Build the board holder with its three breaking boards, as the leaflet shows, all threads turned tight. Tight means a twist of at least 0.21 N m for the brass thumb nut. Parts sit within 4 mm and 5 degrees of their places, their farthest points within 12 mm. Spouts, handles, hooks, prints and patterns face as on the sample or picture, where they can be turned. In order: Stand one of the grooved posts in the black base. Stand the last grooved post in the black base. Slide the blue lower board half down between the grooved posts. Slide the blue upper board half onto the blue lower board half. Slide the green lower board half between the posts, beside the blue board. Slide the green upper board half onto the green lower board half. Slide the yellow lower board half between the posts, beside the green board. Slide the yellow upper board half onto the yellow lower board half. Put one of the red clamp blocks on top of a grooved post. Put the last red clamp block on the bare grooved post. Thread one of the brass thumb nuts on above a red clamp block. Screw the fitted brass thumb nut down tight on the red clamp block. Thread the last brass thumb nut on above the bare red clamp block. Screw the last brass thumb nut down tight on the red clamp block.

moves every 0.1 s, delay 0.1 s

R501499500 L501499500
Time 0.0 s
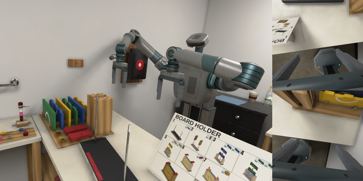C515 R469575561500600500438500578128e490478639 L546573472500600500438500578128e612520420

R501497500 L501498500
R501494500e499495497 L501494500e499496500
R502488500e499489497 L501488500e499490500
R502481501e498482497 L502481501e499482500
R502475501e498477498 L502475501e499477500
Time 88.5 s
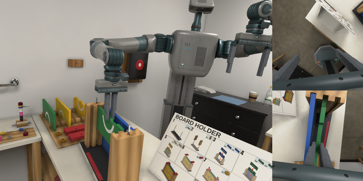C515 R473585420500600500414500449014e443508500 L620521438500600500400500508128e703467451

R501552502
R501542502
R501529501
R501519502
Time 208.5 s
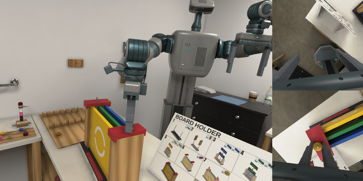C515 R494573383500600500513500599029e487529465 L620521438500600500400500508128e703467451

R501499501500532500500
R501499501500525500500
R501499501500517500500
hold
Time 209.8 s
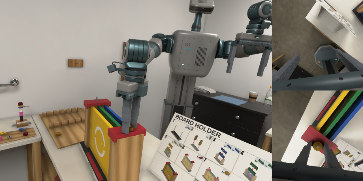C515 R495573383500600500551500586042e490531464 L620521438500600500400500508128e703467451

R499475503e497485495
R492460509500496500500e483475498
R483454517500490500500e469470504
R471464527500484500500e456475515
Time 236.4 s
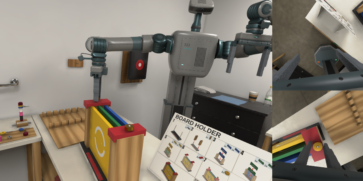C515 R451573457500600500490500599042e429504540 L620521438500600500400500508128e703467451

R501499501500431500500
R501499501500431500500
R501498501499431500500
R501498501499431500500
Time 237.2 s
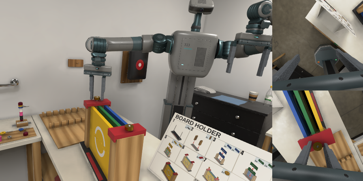C515 R451572457500600500401500489042e429504540 L620521438500600500400500508128e703467451

R501498501500432500500
R501499501500432500500
R501499501500431500500
R501499501500431500500
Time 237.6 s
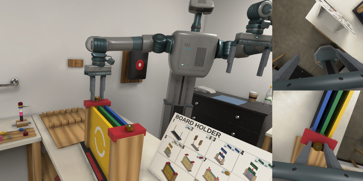C515 R451572457500600500437500422042e429503540 L620521438500600500400500508128e703467451

R501499501500431500500
R501499501500431500500
R501499501499431500500
R501498501499431500500
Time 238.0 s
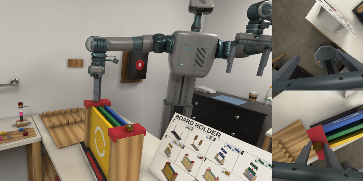C515 R451573457500600500500500400042e429503539 L620521438500600500400500508128e703467451

R501498502499431500500
R501498502500431500500
R501499501500431500500
R501499501500433500500e501499495
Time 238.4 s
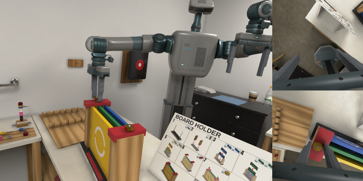C515 R451572457500600500578500437042e429503540 L620521438500600500400500508128e703467451

R501499501500449500500
R501498501500470500500
hold
R501499501500496500460
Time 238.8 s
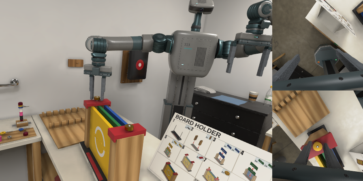C515 R451573457500600500600500494042e429502539 L620521438500600500400500508128e703467451

R501499501500499500460
R501499501499500501460
R501499501499500501490
R501499501500502500490
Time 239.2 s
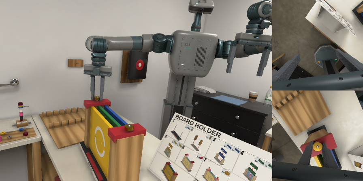C515 R451572457500600500600500497031e429502539 L620521438500600500400500508128e703467451

R501499501500518500490
R501499501500539500500
R501499501500556500500
R501499501500565500500
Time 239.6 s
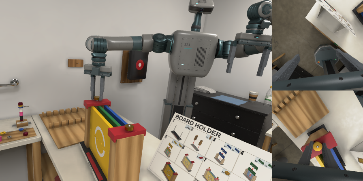C515 R451572457500600500598500481031e429502540 L620521438500600500400500508128e703467451

R501499501500568500500
R502499501500569500500
R502499501500569500500
R502499501500569500500
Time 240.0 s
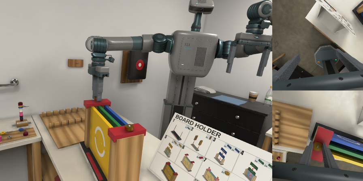C515 R451573457500600500566500425031e429503540 L620521438500600500400500508128e703467451

R502499501500569500500
R502499501500569500500
R502499501500569500500
R502499501500569500500e500499498
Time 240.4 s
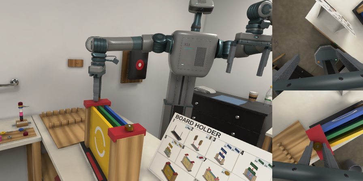C515 R451573457500600500484500401031e429503540 L620521438500600500400500508128e703467451

R502499501500569500500
R501499501500568500500
R501499501500568500500
R501499501500569500500
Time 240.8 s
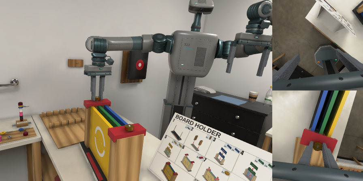C515 R451573457500600500419500441031e429503540 L620521438500600500400500508128e703467451

R501499501500569500500
R501499501500569500500
R501499501500569500500
R501499501500569500500
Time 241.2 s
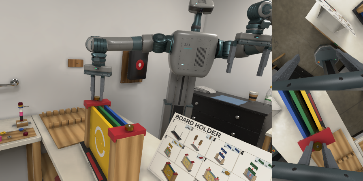C515 R451573457500600500401500515031e429503540 L620521438500600500400500508128e703467451

R501499501500569500500
R501499501500569500500
R501499501500569500500
R501499501500569500500
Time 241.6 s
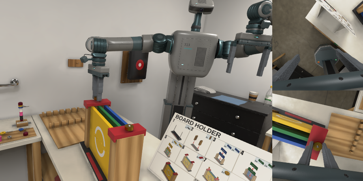C515 R451573457500600500441500581031e429504540 L620521438500600500400500508128e703467451

R501499501500569500500
R501499501500568500500
R501499501500551500500
R501499501500530500500
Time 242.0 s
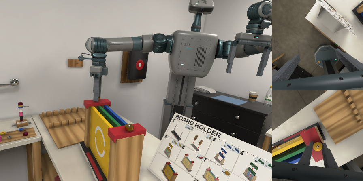C515 R451573457500600500515500599031e429504540 L620521438500600500400500508128e703467451

hold
hold
hold
hold
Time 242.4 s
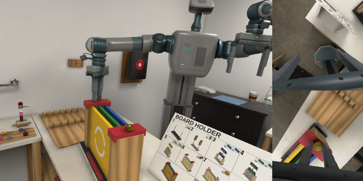C515 R451573457500600500540500592031e429505540 L620521438500600500400500508128e703467451

R501499501500500500511
hold
hold
hold
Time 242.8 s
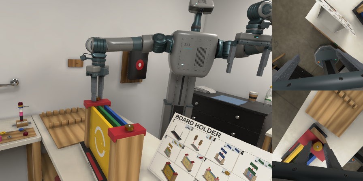C515 R451573457500600500540500592042e429505540 L620521438500600500400500508128e702467451

R502499501500492500500
R502499501500472500500e500497497
R501499501500452500500
R501498501500439500500
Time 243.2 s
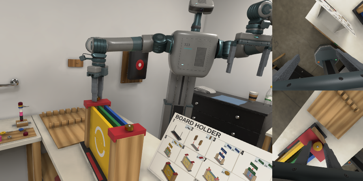C515 R451573457500600500524500597042e429504540 L620521438500600500400500508128e703467451

R501498502500434500500
R501498502500432500500
R501498501500431500500
R501499501500431500500
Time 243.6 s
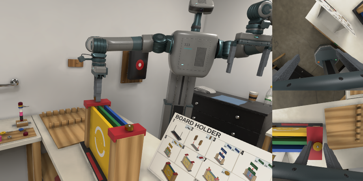C515 R451573457500600500452500588042e429503540 L620521438500600500400500508128e703467451

R501499501499431500500
R501499501499431500500
R501498501500431500500
R501498501500431501500
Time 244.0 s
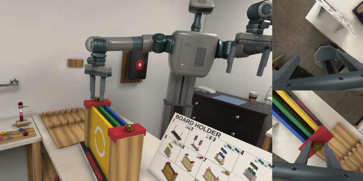C515 R451573457500600500407500537042e429503540 L620521438500600500400500508128e703467451

R501499501500431501500
R501499501500431500500
R501499501500431500500
R501499501500431500500
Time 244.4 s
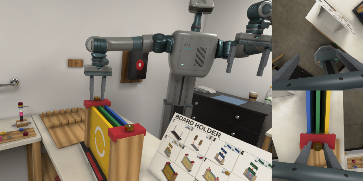C515 R451573457500600500412500452042e429504540 L620521438500600500400500508128e703467451

R501499502500431500500
R501499502500431500500
R501498501500431500500
R501498501499431500500
